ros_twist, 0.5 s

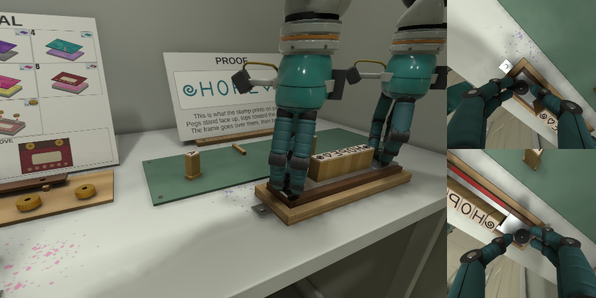R 380 -424 848, 0 1 -100, 63 -78 0, 27, tips 0 -22 145, 12 22 147, -12 22 146. L 383 -229 847, 0 0 -100, 66 -75 0, 27, tips 0 23 146, 12 -21 146, -12 -22 147. Base. Camera 185 -39 989, 84 -39 -38, -42 -91 0

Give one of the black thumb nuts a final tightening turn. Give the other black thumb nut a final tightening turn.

right_twist: {linear: {x: 0.000, y: 0.000, z: -0.001}, angular: {x: 0.00, y: 0.00, z: 0.05}}
right_gripper: {position: 0.018}
right_thumb: {thumb_x: 0.000, thumb_y: 0.010, thumb_z: 0.000}
right_index: {index_x: 0.000, index_y: -0.010, index_z: 0.000}
right_middle: {middle_x: 0.000, middle_y: -0.010, middle_z: 0.000}
left_twist: {linear: {x: 0.000, y: 0.000, z: 0.000}, angular: {x: 0.00, y: 0.00, z: 0.00}}
left_gripper: {position: 0.017}
left_thumb: {thumb_x: 0.000, thumb_y: -0.009, thumb_z: 0.000}
left_index: {index_x: 0.000, index_y: 0.007, index_z: 0.002}
left_middle: {middle_x: 0.000, middle_y: 0.010, middle_z: 0.000}
cmd_vel: {linear: {x: 0.000, y: 0.000}, angular: {z: 0.000}}
